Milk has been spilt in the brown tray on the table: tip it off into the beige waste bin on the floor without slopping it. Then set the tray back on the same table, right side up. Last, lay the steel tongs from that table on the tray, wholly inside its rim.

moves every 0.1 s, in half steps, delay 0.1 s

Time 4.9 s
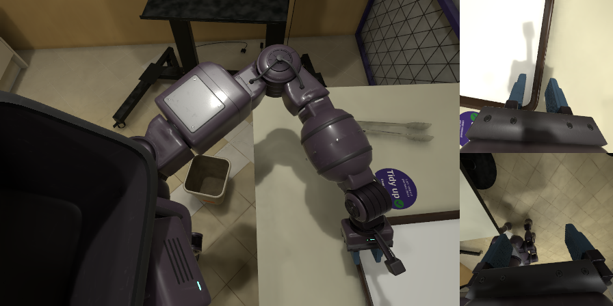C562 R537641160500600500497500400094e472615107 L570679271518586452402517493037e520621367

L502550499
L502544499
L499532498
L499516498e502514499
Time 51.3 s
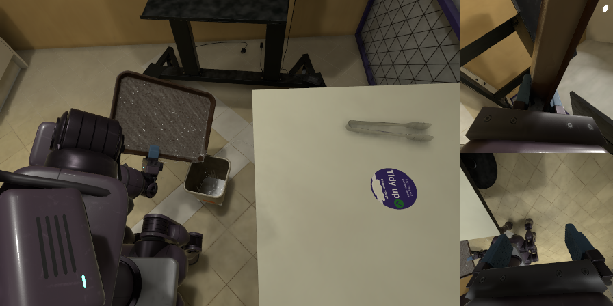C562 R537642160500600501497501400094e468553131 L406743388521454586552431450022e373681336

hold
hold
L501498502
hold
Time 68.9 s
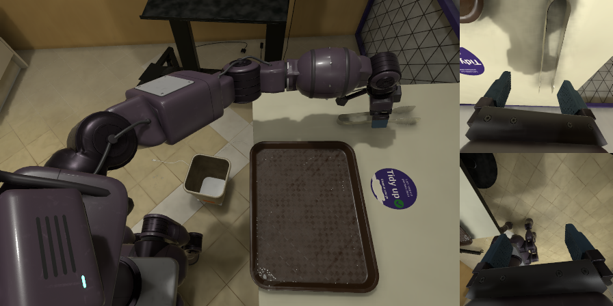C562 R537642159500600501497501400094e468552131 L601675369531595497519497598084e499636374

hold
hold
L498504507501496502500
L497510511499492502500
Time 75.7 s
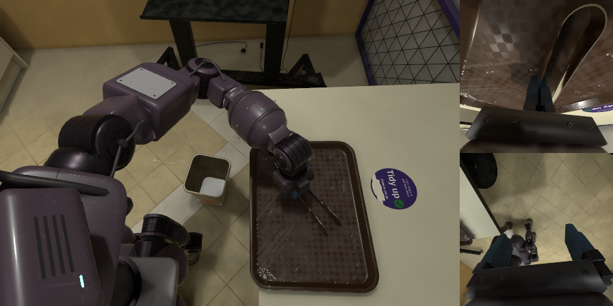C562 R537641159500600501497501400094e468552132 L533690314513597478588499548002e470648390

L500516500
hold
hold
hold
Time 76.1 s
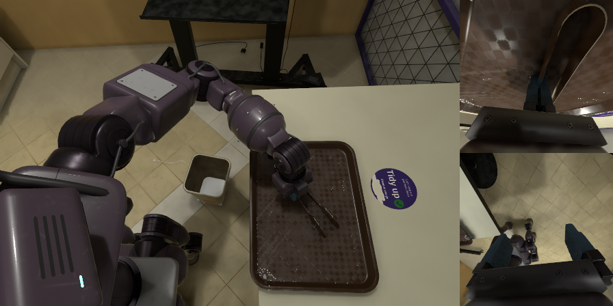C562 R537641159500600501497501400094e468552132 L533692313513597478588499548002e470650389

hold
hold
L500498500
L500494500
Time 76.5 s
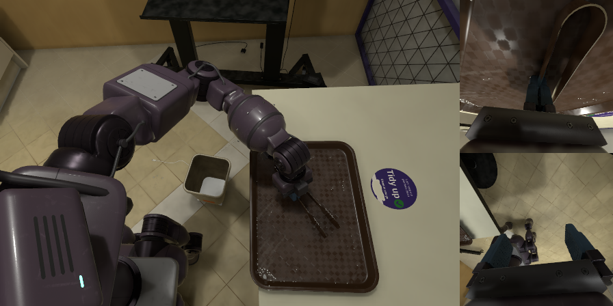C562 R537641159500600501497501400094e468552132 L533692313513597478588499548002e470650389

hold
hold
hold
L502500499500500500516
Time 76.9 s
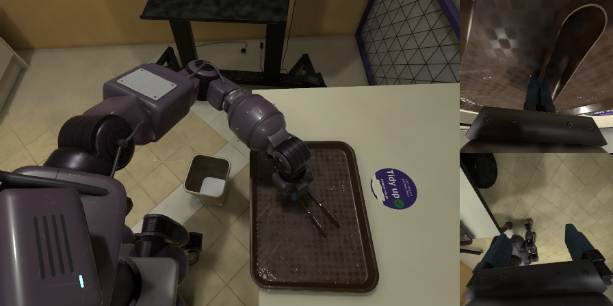C562 R537641159500600501497501400094e468552132 L533692313513597478588499548002e470650389

hold
hold
hold
hold
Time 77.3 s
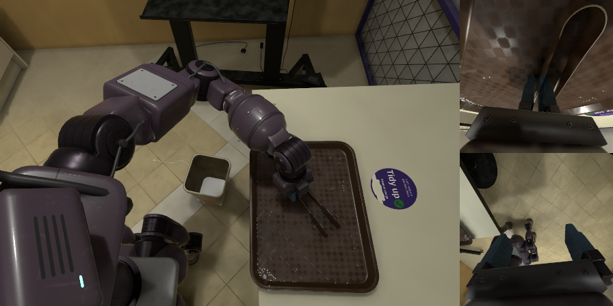C562 R537641159500600501497501400094e468552132 L533692313513597478588499548017e470650389

hold
L499496502
L499486502
L497468503
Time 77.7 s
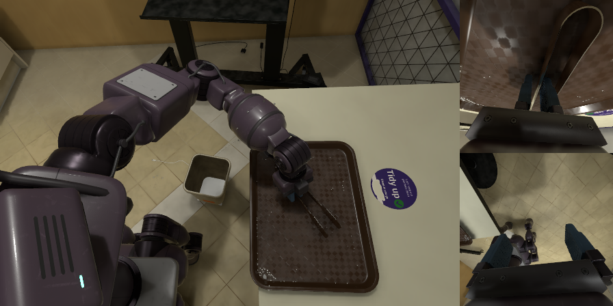C562 R537642159500600501497501400094e468552132 L533691314513597478588500548018e470649390

L496444507
L495422514
L492410525
L490408534
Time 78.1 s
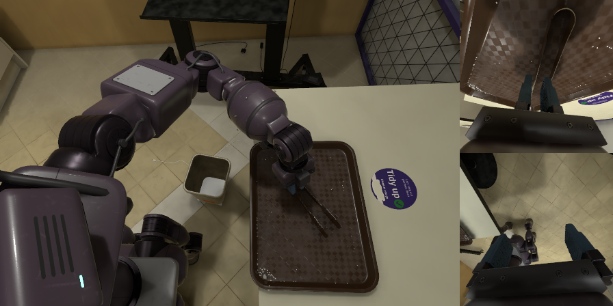C562 R537641159500600501497501400094e468552132 L532677316513597478588499548018e471643392

L489416538
L491430536
L493452527
L496474516
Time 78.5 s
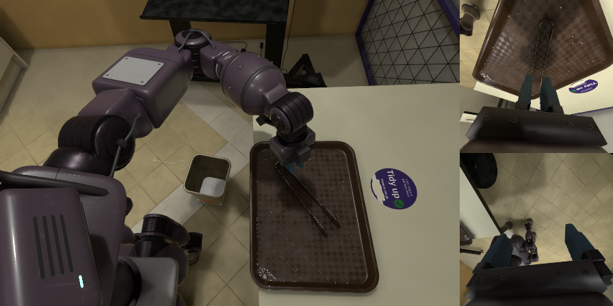C562 R537641159500600501497501400094e468552132 L530660324513597478588499548018e468630398

L498490507
L501498502
hold
hold
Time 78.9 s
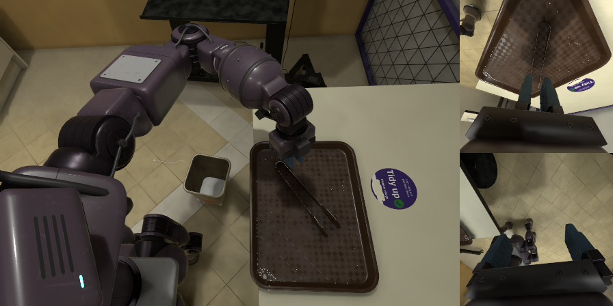C562 R537642159500600501497501400094e468552132 L530658325513597478588500548018e467627400

L500500500500500500540
L500500500500500500540
L500500500500500500540
L500500500500500500540
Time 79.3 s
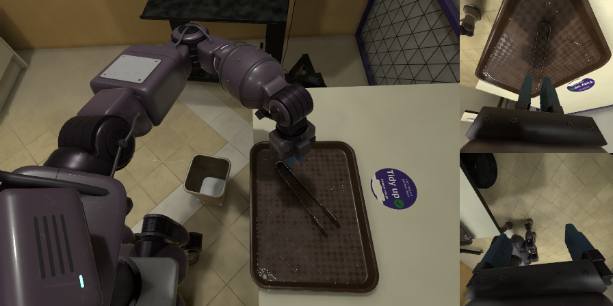C562 R537642159500600501497501400094e468552132 L530658325513597478588500548018e467627400

L500500500500500500540
L500500500500500500540
L500500500500500500540
L500500500500500500540
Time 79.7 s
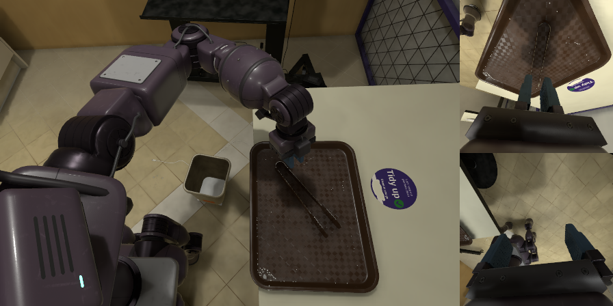C562 R537641159500600501497501400094e468552132 L530658325513597478588500548026e467627400

L500500500500500500537
hold
hold
hold
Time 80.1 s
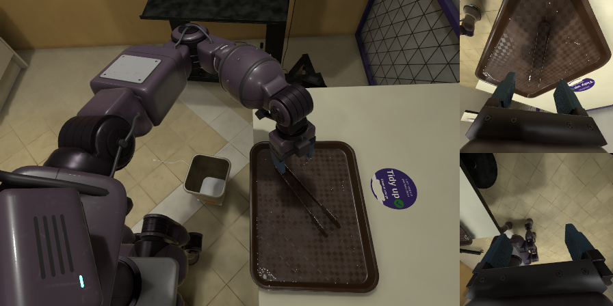C562 R537642159500600501497501400094e468552132 L530658325513597478588500548070e467627400

hold
hold
hold
hold
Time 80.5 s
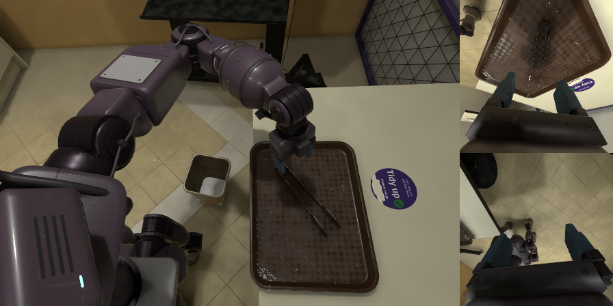C562 R537642159500600501497501400094e468552132 L530658325513597478588500548070e467627400

hold
hold
hold
hold
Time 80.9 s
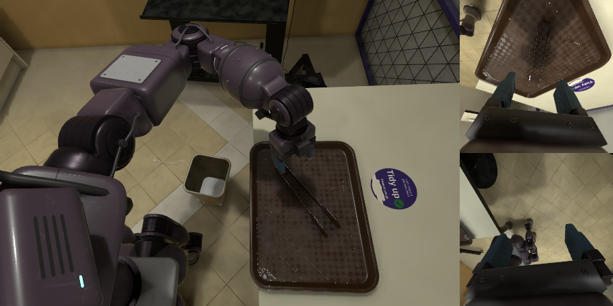C562 R537642159500600501497501400094e468552132 L530658325513597478588500548070e467627400

hold
hold
hold
hold
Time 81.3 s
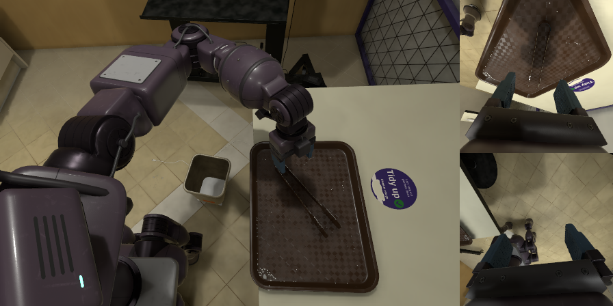C562 R537642159500600501497501400094e468552132 L530658325513597478588500548070e467627400

hold
hold
hold
hold
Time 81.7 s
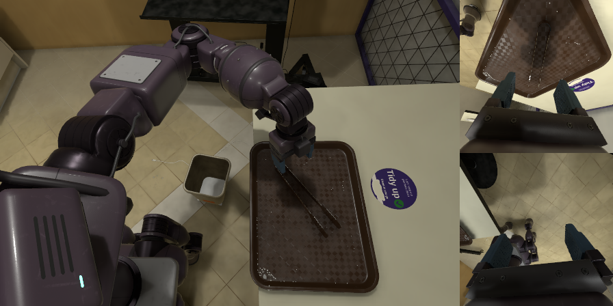C562 R537642159500600501497501400094e468552132 L530658325513597478588500548070e467627400

done
